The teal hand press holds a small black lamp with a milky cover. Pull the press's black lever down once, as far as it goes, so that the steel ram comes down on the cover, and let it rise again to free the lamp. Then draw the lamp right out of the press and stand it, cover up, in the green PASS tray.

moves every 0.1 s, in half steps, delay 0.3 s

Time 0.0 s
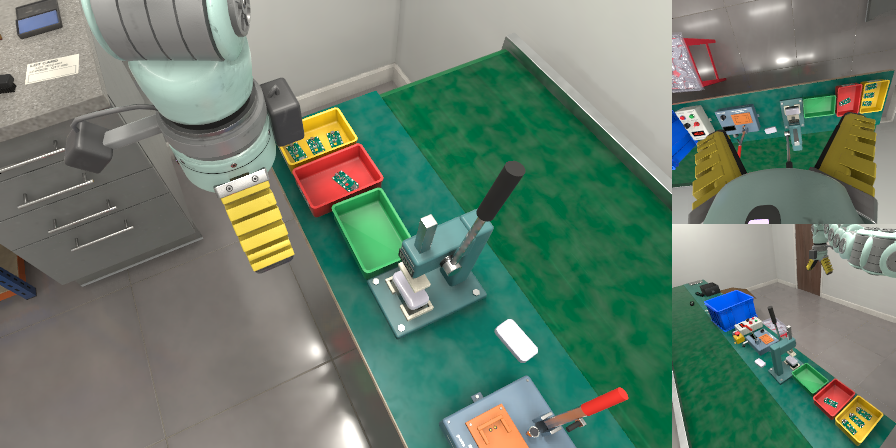C559 R480583305500600499459501591087e483537345

hold
R510508499493498509500e521512508
R524520496484492523500e554530525
R542530497477484534500
R550536496470480544500e598550558
R558536497468476548500e605542567
R566534499470472548500e593544570
R560530497468470548500e573572564
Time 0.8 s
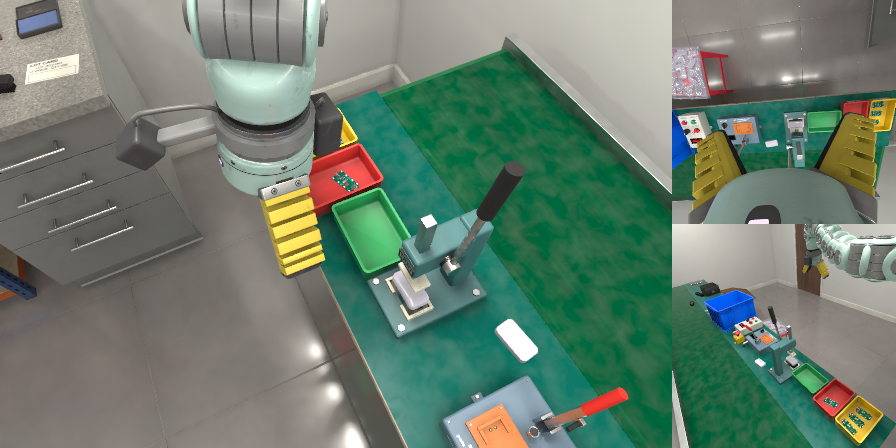C559 R486588304484598487453503588087e492543349

R566528499470466548500
R568526504472462546500
R570526508474460542500
R571522510477456538500
R573518512479454536500
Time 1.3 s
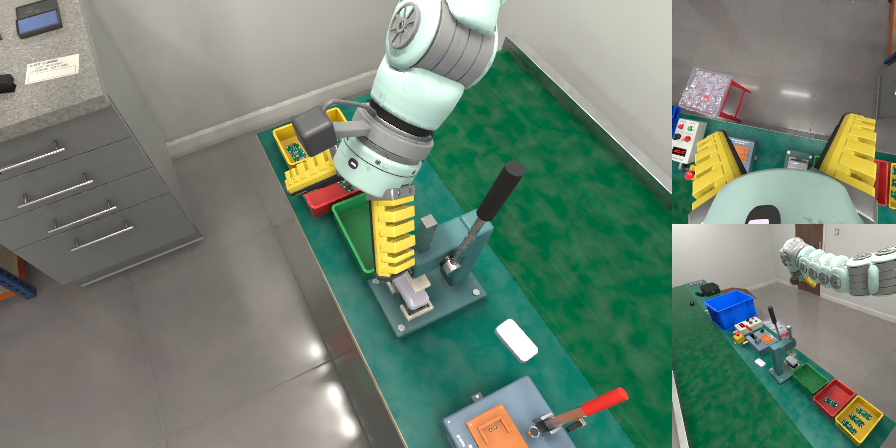C559 R502596304454577456430500572087e513558365

R573510514479450532500
R573506520480448528500
R572500522480446522500
R576494524481444516500
R574486526481442510500
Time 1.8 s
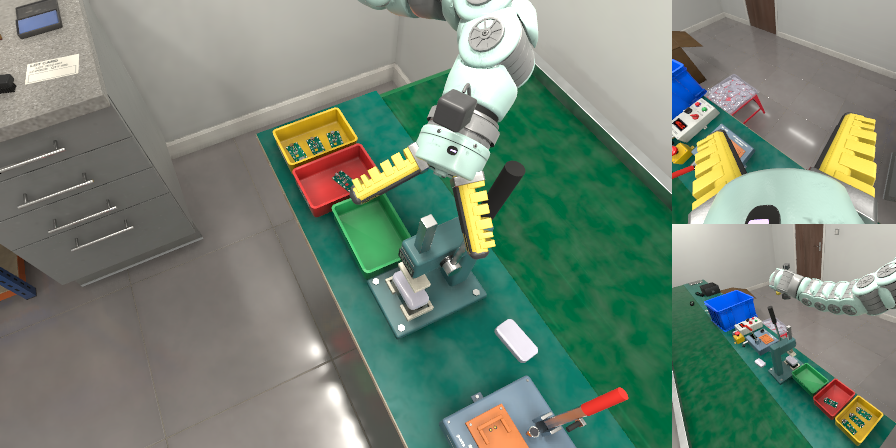C559 R520600307459550424409485540087e518578378

R572480532480440504500
R567476534478442496500
R565472536477444490500
R558468531479450486500e456522502
R542472526483460487500
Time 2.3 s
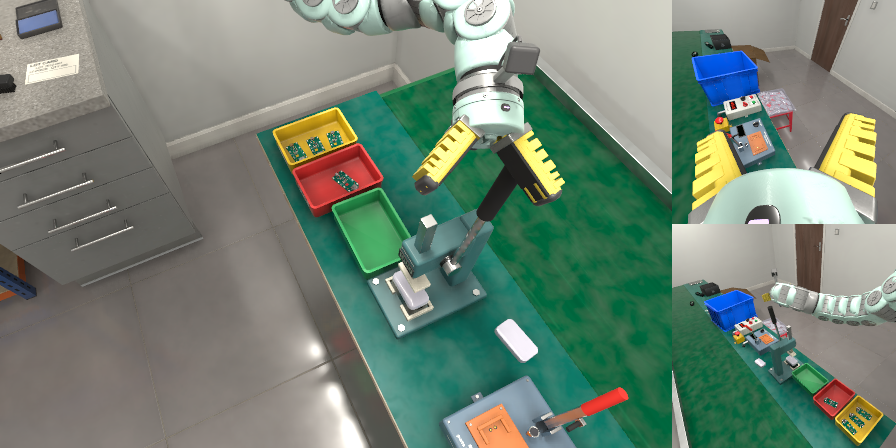C559 R539596314498531405402479495087e508590384

R525480514489476491500
R510494505494490496500
hold
R500498500
hold
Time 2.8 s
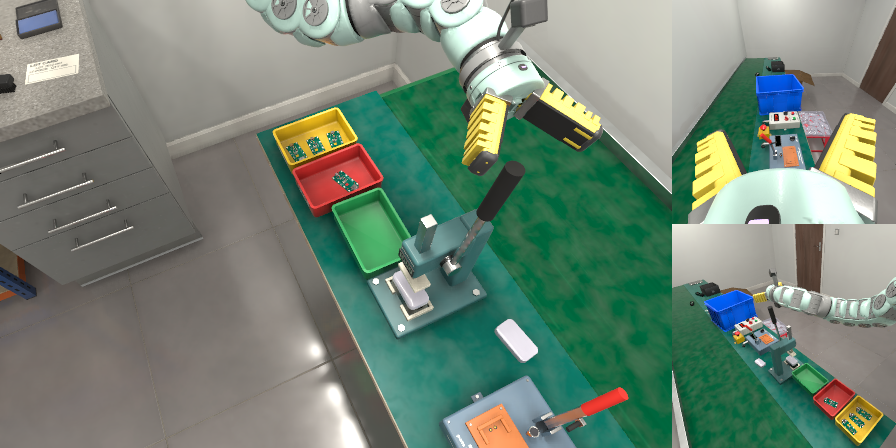C559 R551590321532516407407484466087e498595385

hold
hold
R500508500e500510500
R500522500e500524500
R500538500e500538500
R500550500e498546500
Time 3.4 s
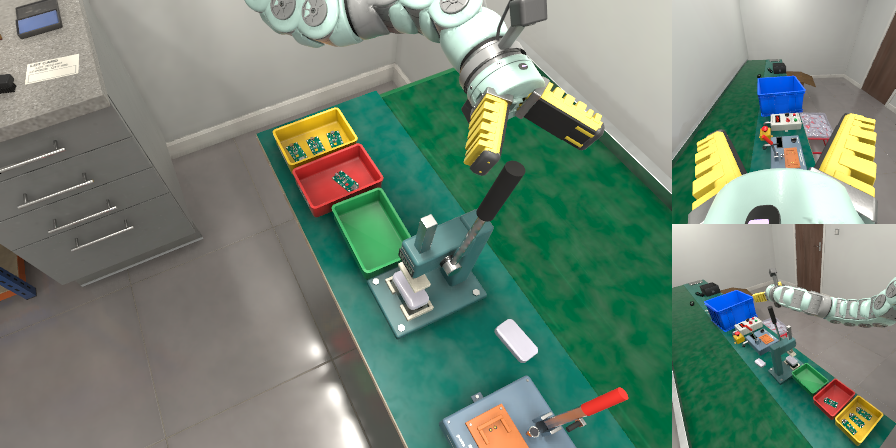C559 R551590321532516407407484465087e497595385

R500560500e498554502
R500556500e500552502
R500550500e500550502
R500544500e500546500
R500548500e500546500
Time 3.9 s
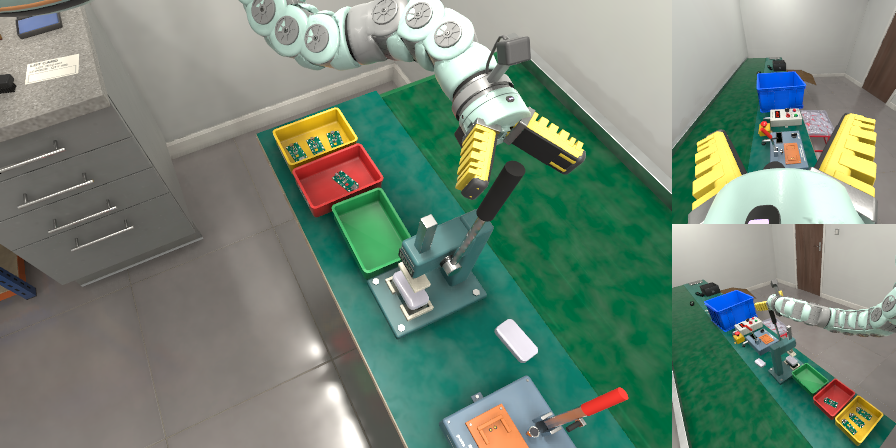C559 R551602321532516407408484465087e497605385

R500544500e500546500
R500546500e500546500
R500542498e500544498
R500536500e500540498
R500520500e500528498
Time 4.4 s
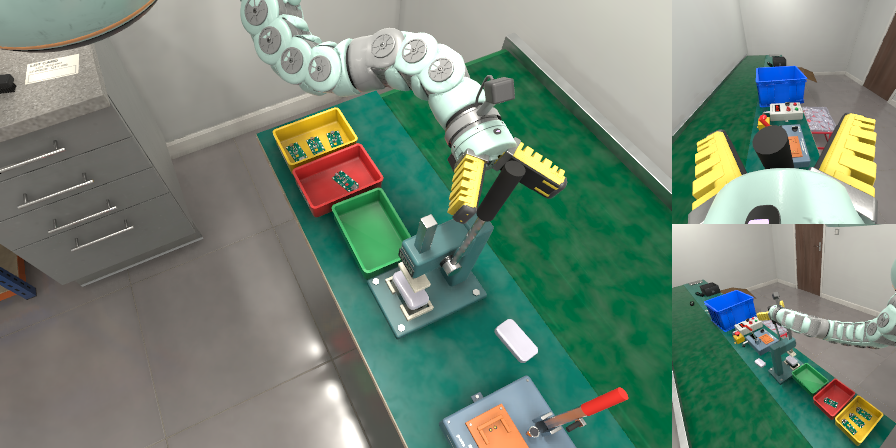C559 R551614321532516407407484465087e497618386

hold
hold
hold
hold
hold
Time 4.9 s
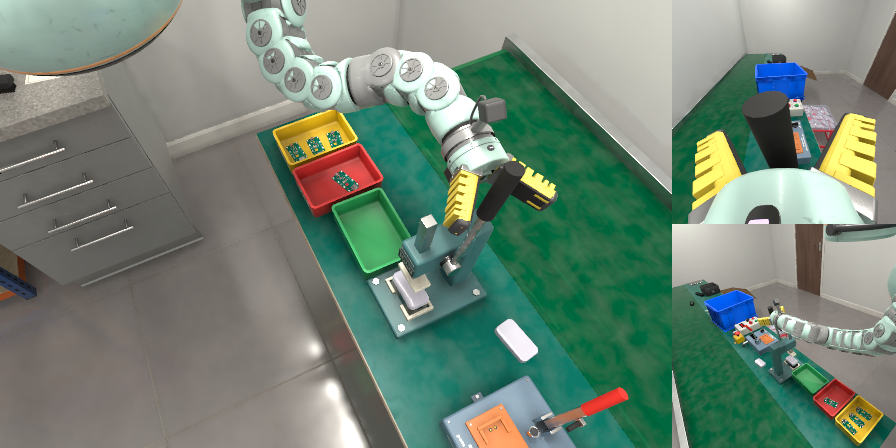C559 R551620321532516407407484465087e498626385

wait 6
R483494491503502486460
R466490479506504472460
R450494472509506467460
R446500471509508463500
R442506469511510463460
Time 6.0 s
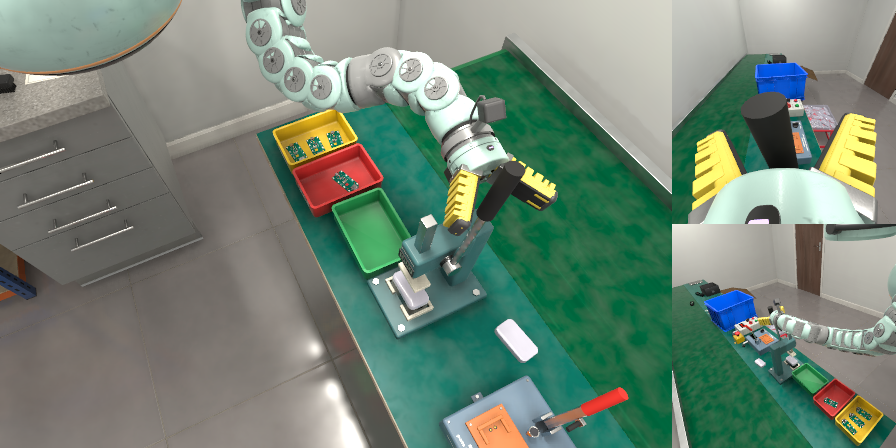C559 R551620321532516407407485465087e497626385

R440510471511508463460
R440516471511508463460
R442522471511510463460e473524508
R444528473513512463500e479526510
R446530475513510463500e479524510
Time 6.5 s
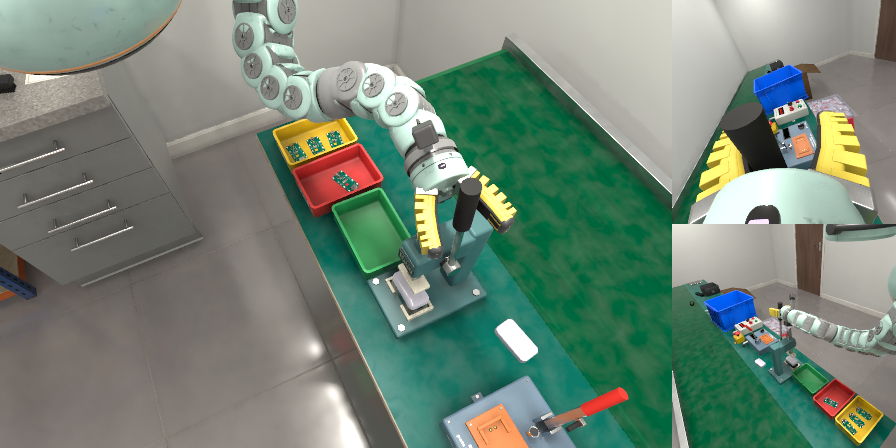C559 R536619314532513406407521471058e486629383

R446536475515510463500
R448538478515510463500
R451542480513510463500
R453546482515510465500
R457550484515510465500
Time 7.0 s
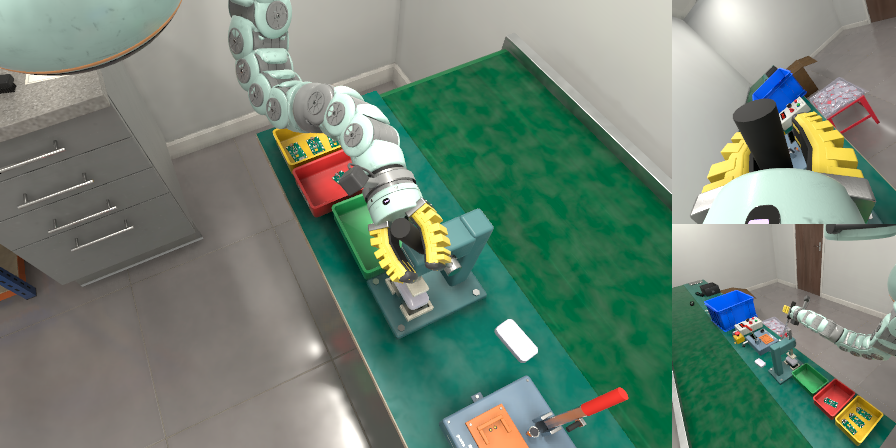C559 R522626307528514405417553484020e480634384

R461552485517510465500
R465556487517508465500
R467560489517508465500
R471564492519510465500
R476566494519510465500
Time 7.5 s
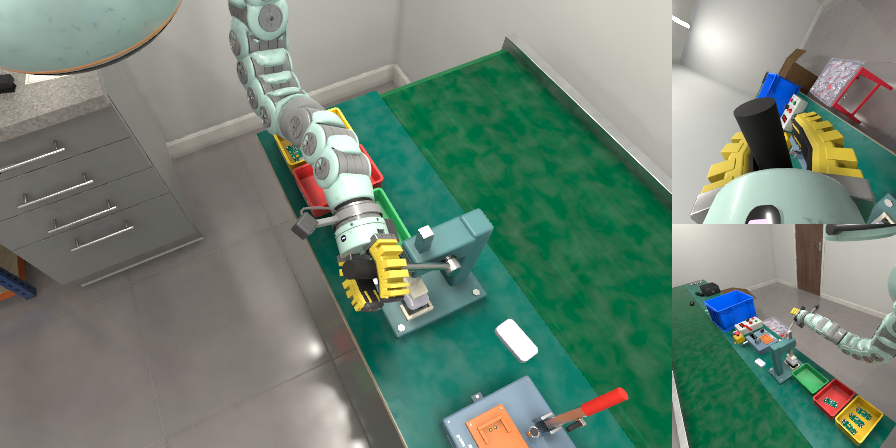C559 R511638302524519405438578499020e477639386

R480568494521508468500
R486564497521508468500
R488560499518508471500
R494550501514506477500
R496540504511502483500
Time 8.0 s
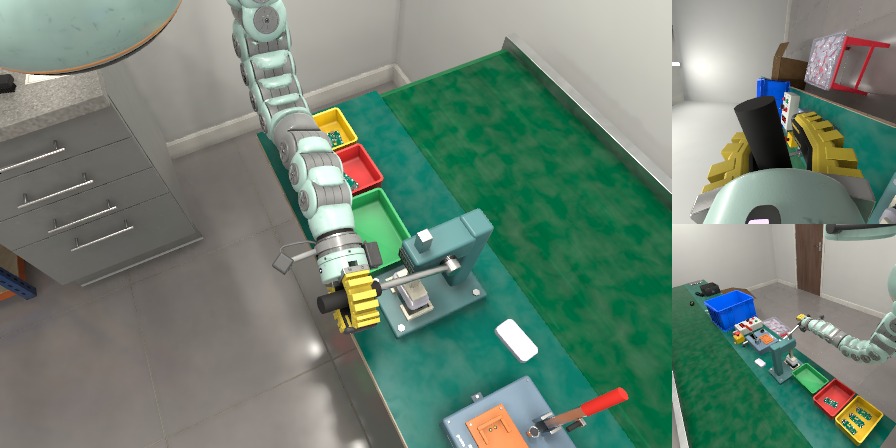C559 R504654299524527407465592517020e476643387

R498530506509500487500
R498522506507500491500
R500520504505500492500
R500518504503500492500
R500518504502500494500
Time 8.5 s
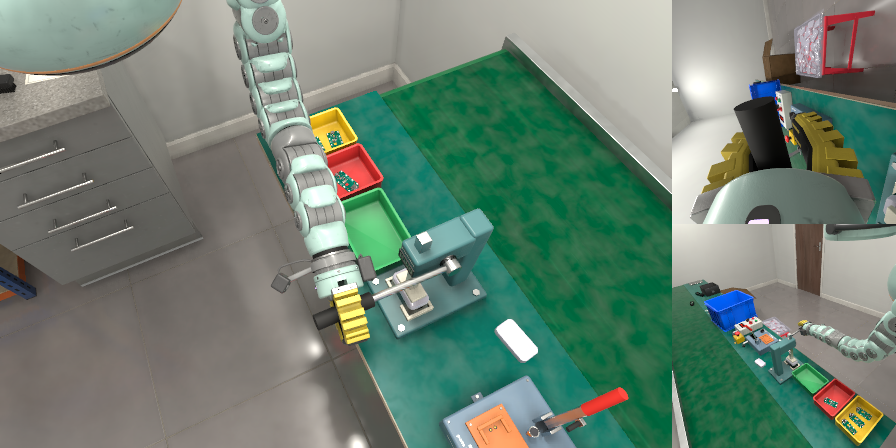C559 R503665299526533409484594530020e475644385

hold
R498514506
hold
hold
R500488506495496514500
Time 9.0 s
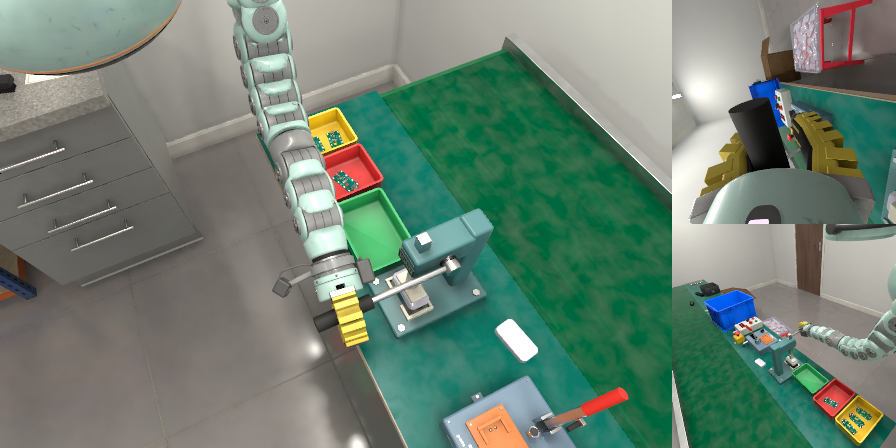C559 R503667299528534410490594532019e475644385

R500458506486494529500e511496513
R505430506477492538500e515492515
R511418507472492544538e511490511
R519418510472490548500e505488506
R527416512472488548500e504484500
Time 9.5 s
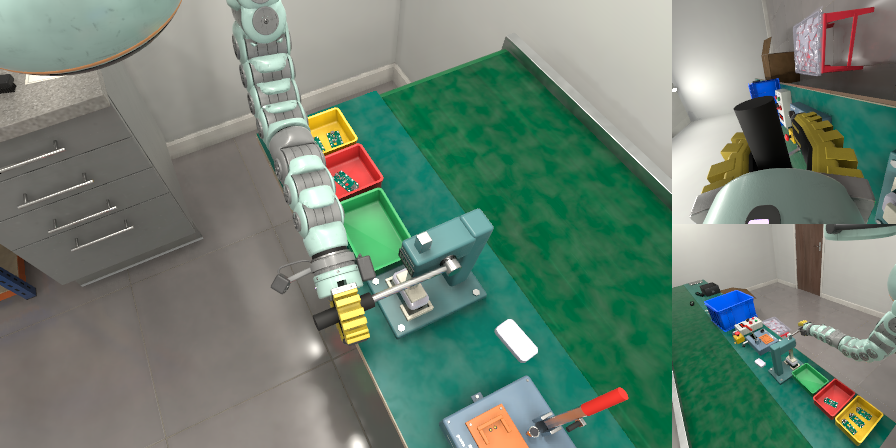C559 R503665299527533410484594530019e475644386

R537418515474486546500e506482499
R543422518474486548500
R551426520476486548500
R556434523478486548500
R562442525478486548500
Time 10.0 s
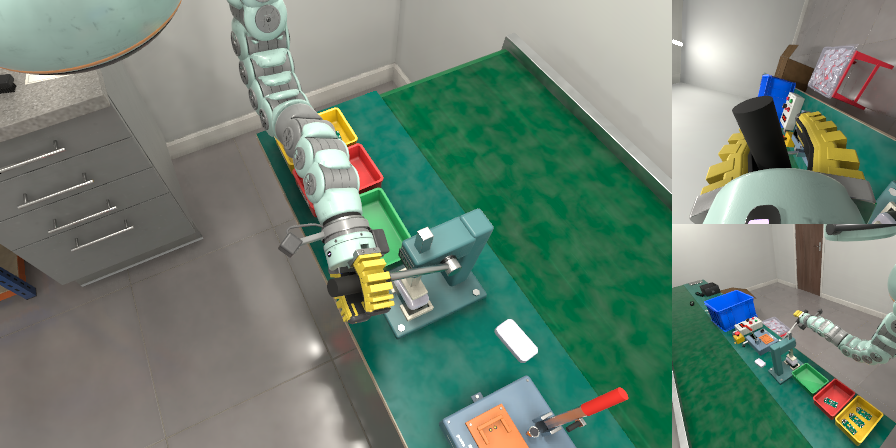C559 R508642302524521405444583504033e477640387

R568448528480486551500
R572456530482486551500
R574464532482488549500
R572474532484490549500e544478498
R572480532486490547500
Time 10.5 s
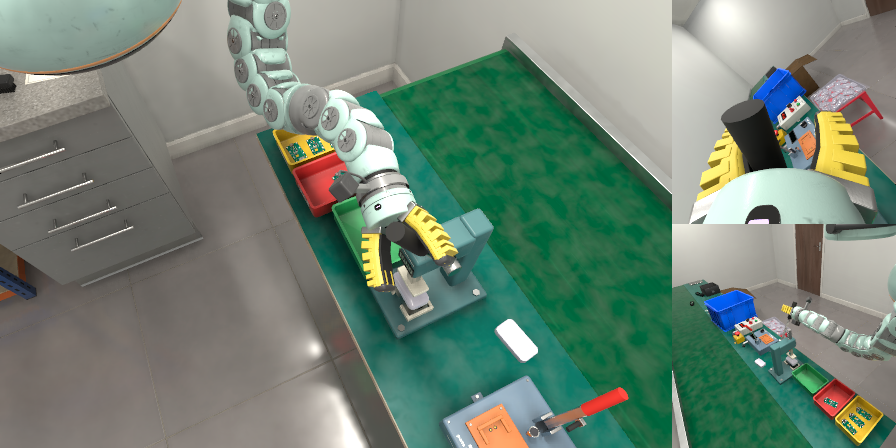C559 R523626308529514405416551482060e480634384

R562488527489490541500
R552494526491492535500
R534498531494494528500
R519502540497496518500
R496506550
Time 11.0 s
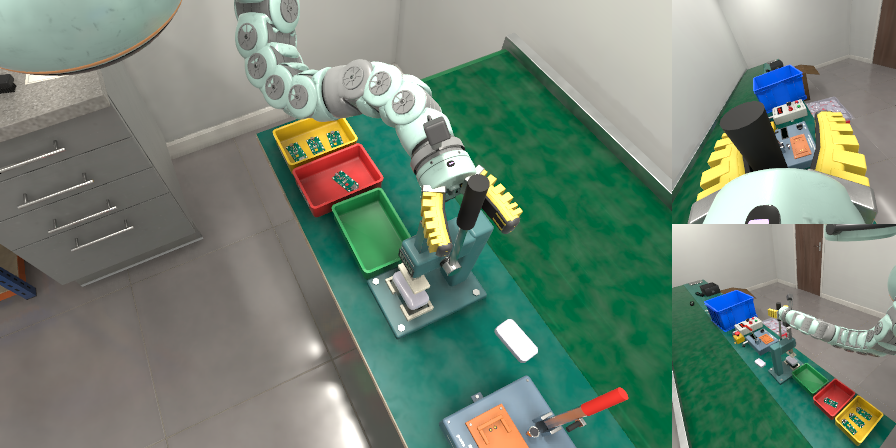C559 R541619316532513406405509469060e490628383

R479512558500498500500
R465532561504496496500e451530536
R461550561504494496500
R455566558508494497500
R453582554514494499500
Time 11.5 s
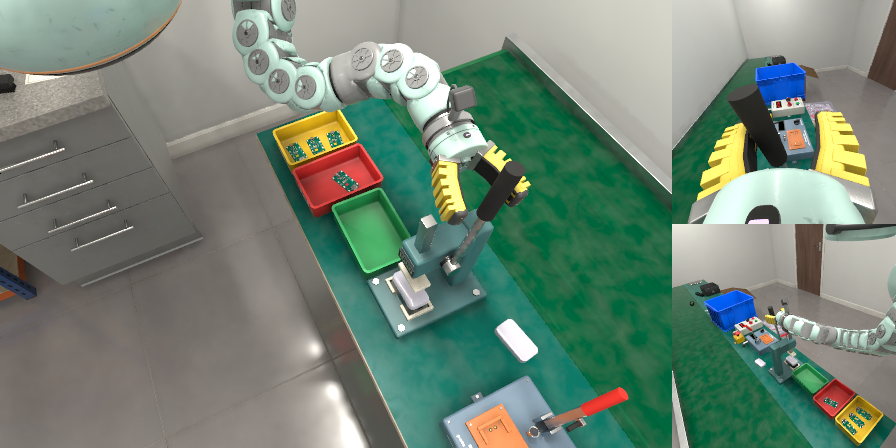C559 R544620327533515407406494466060e490628387

R456592545520494502500
R461598533528496506500
R466604523535498513500e472522526
R470606518539500515500
R473608514539500515500
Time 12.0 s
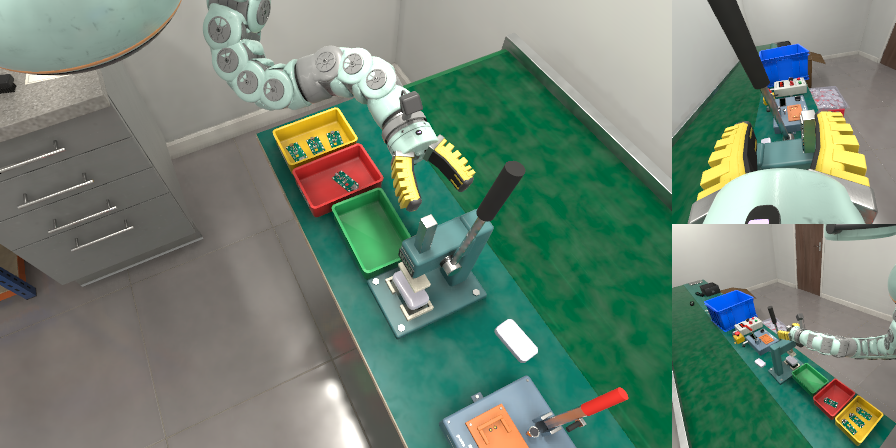C559 R534637342539523411408499460060e474636397

R475604510535500515500
R482600504529500512500
R486598499523500510500e504520500
R491592493515500507500e510524503
R497584490e514526505
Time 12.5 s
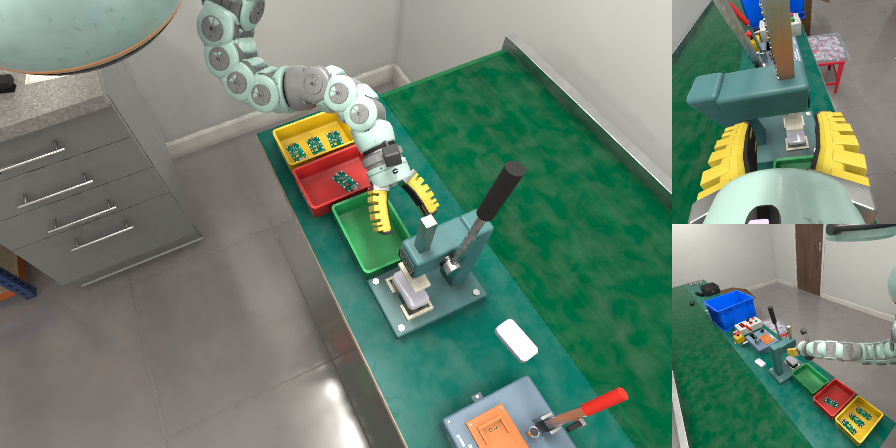C559 R527662346535551422409500459060e469641401

R501564488e514520503
R501546490e512514503
R500522494
R500508500
hold
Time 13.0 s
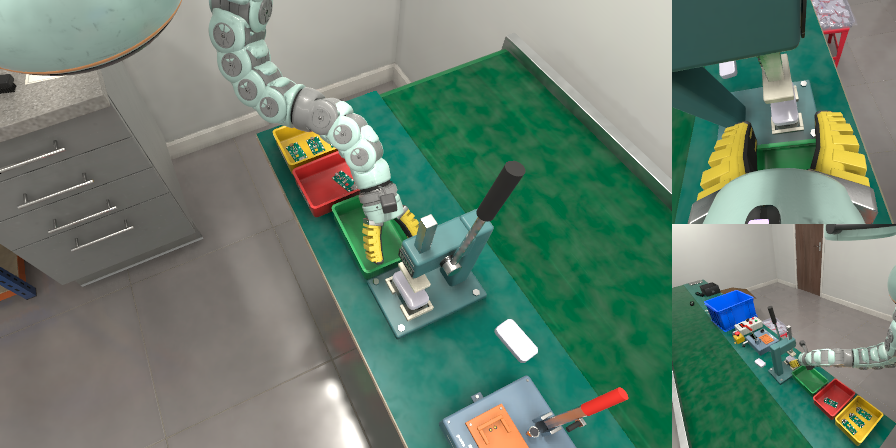C559 R524687344531564430409500459060e472647401

hold
R507512485
R515526469
R517530463
R517524469
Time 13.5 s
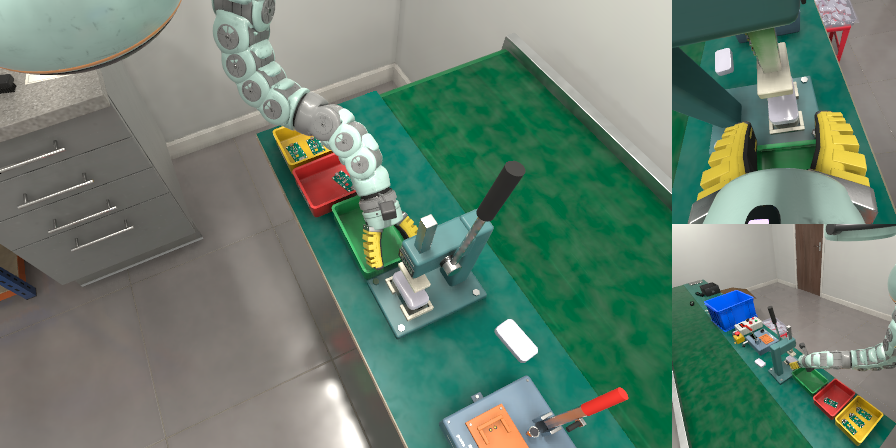C559 R524690344531564430409500459060e473648401

R510520479
R507516485
R503512492
hold
R502498500
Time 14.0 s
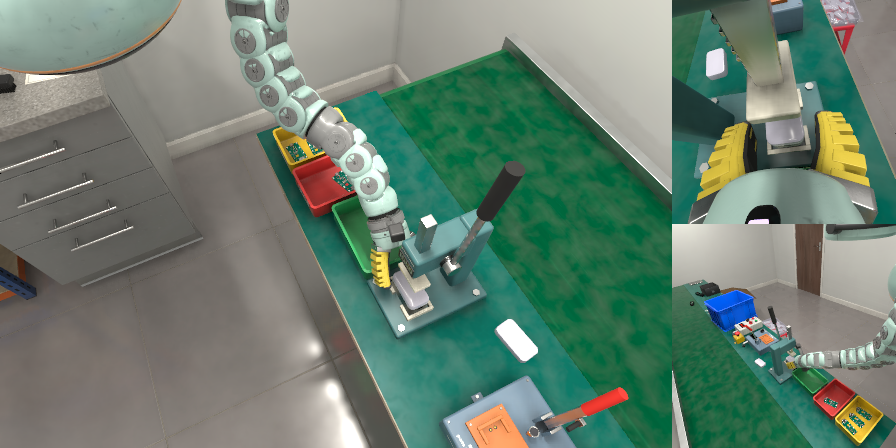C559 R528697336531564430409500459060e481648397

R500498500500500500467
hold
hold
R500500500
hold
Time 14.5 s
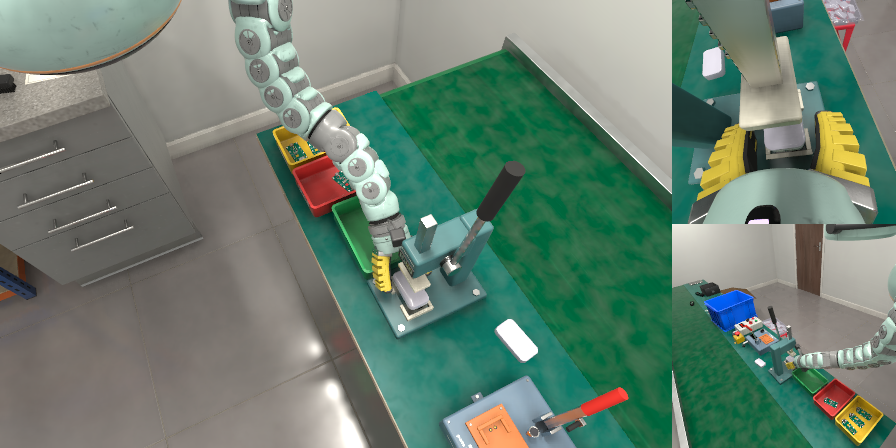C559 R528698335531564430409500459060e483648396

hold
hold
hold
hold
hold
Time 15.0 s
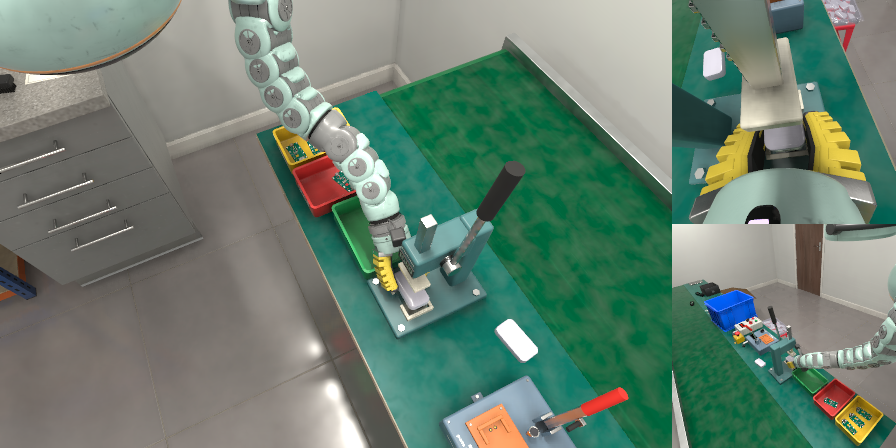C559 R529698335531564430409500459040e483648396

R500488500
R498474504
R495462512
R484464523
R473472538
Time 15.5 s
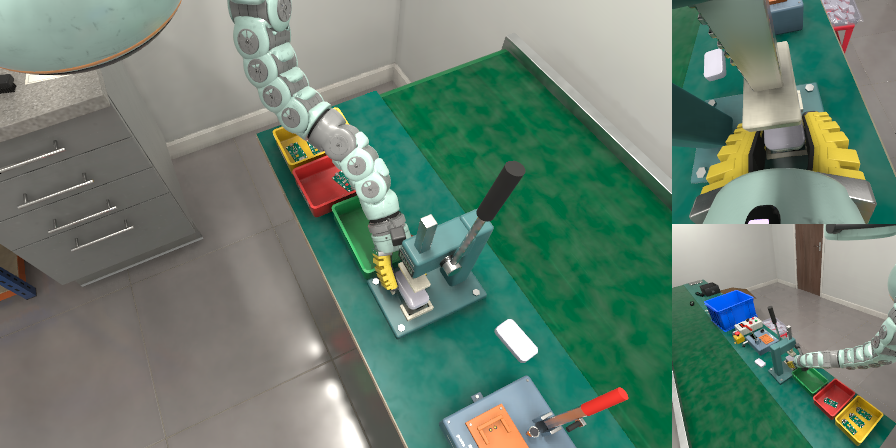C559 R528697335531564430409500459039e482648396

R464480549500500500500e449504536
R457492561e448508548
R458498569
R464502575
R467504580500502500500
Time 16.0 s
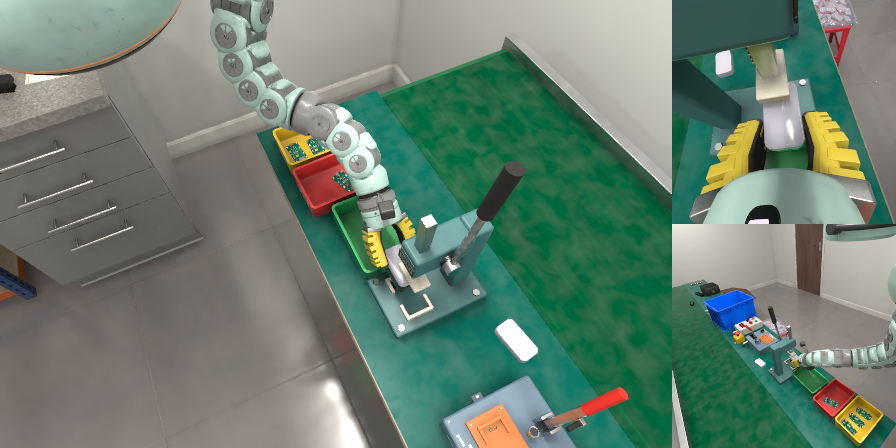C559 R523688345532564430409500459039e472647400

R473502578500504500500
R476502572e477504564
R481502557
R487502541
R492502521
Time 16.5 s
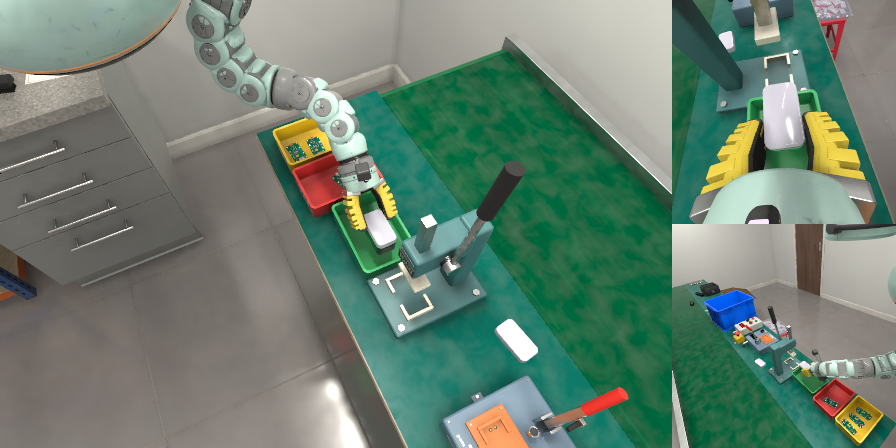C559 R514688365531564430408501460039e460648415

hold
R500500500
hold
R500502500
R500518502
R502534502
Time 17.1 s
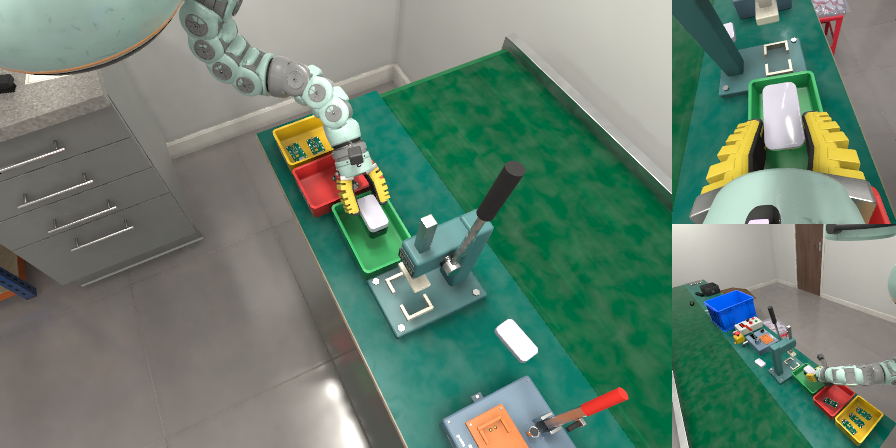C559 R512689372530565430408500460039e457648423

R500544502
R498544500
R498536502500500500500
R500526502
R500520502
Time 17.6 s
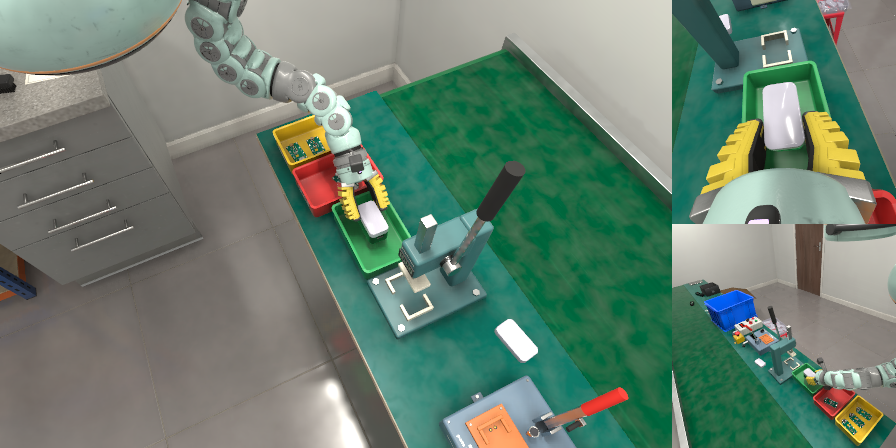C559 R512695372530564430408500460039e459650424

R500514500
R500506500
R500502500
hold
hold
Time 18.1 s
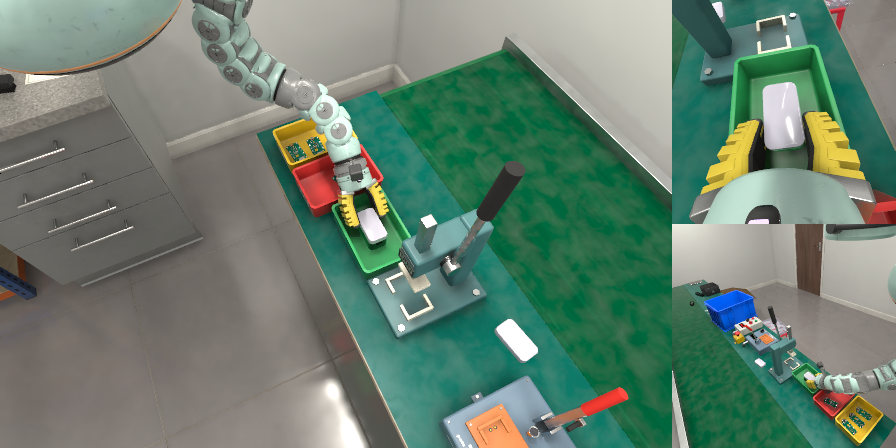C559 R512702372530564430408500460039e461652424

R500502500500500500513
hold
hold
hold
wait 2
R498490502
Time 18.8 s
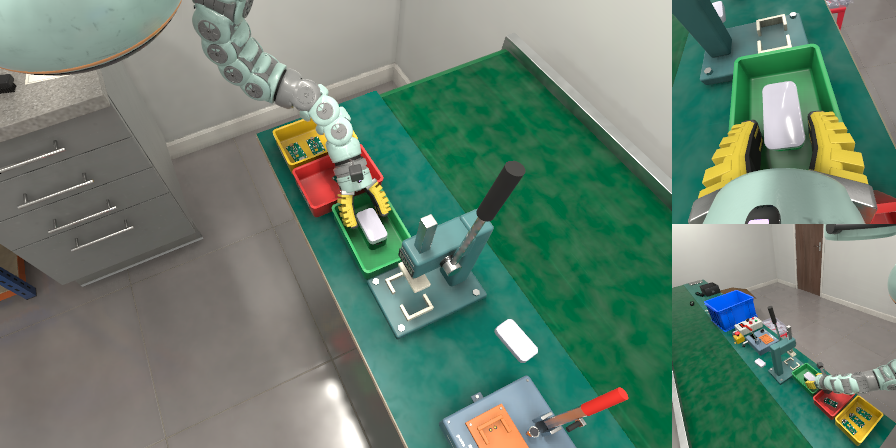C559 R512702372530564430408500460051e461652424

R498472504e491490509
R497454508498504500500
R497444512494512500500
R495438514488520497537
R493438517486526497500
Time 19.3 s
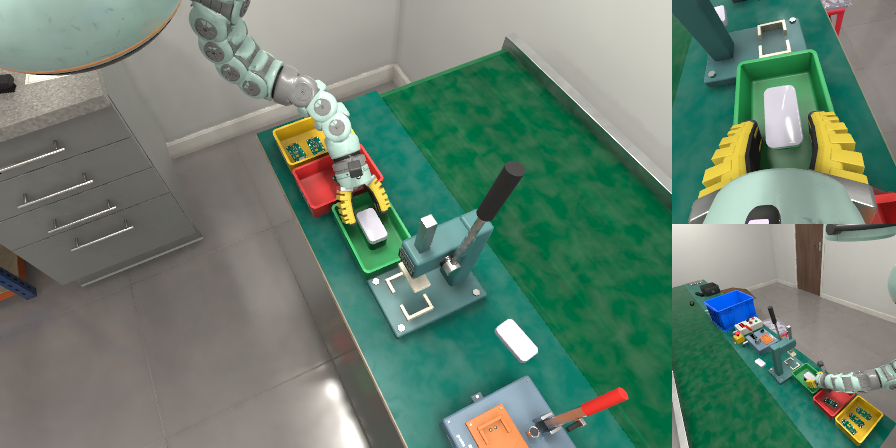C559 R512698373530564430408500461051e460652425

R493442517486528497500
R493454513488524497500
R495470508492518497500
R498486504
hold
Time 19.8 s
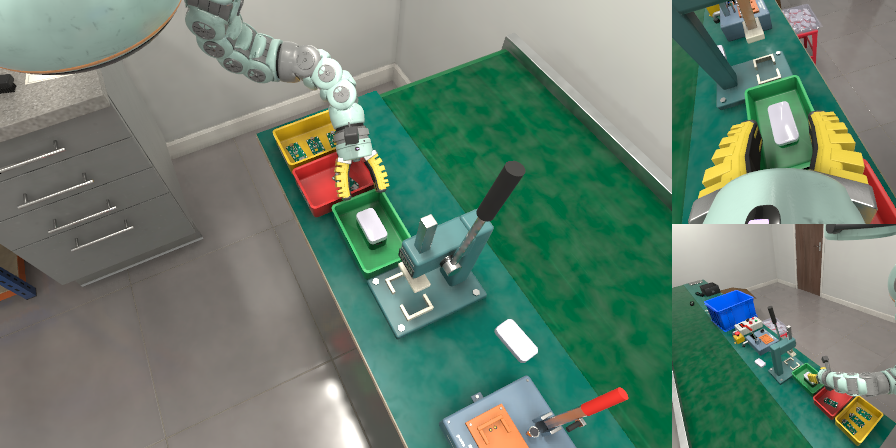C559 R510683377518557420402500478051e461648432

hold
hold
hold
hold
hold
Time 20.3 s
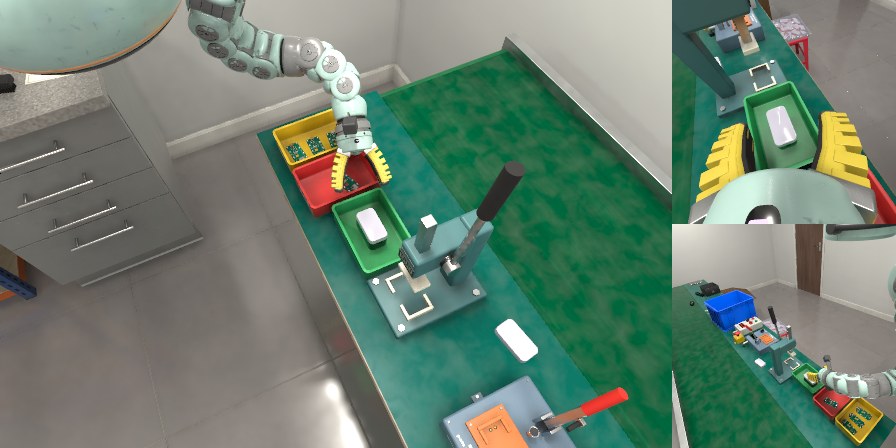C559 R509680378514555418401500484065e463647433

hold
hold
hold
hold
hold
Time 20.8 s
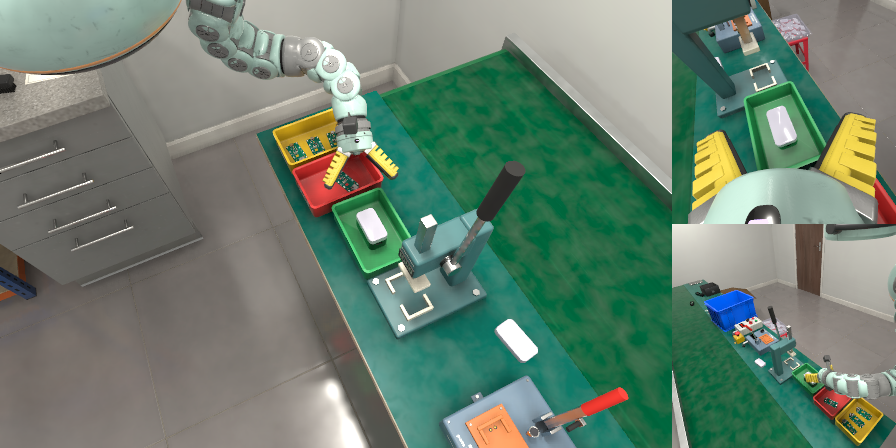C559 R509680378514555418401500484087e463647433

hold
hold
hold
hold
hold
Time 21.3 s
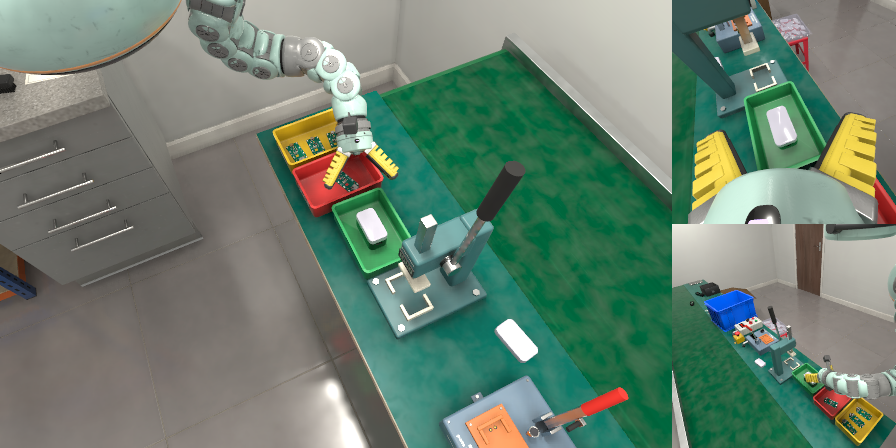C559 R509680378514555418401500484087e463647433

hold
hold
hold
hold
hold
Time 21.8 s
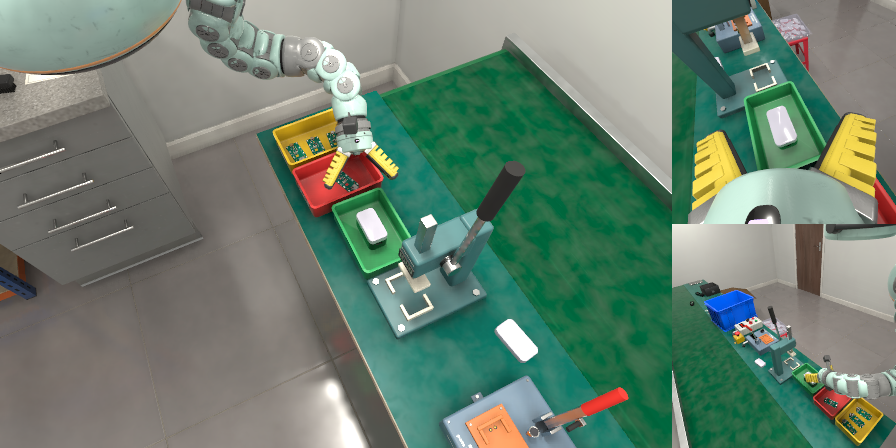C559 R509680378514555418401500484087e463647433

done
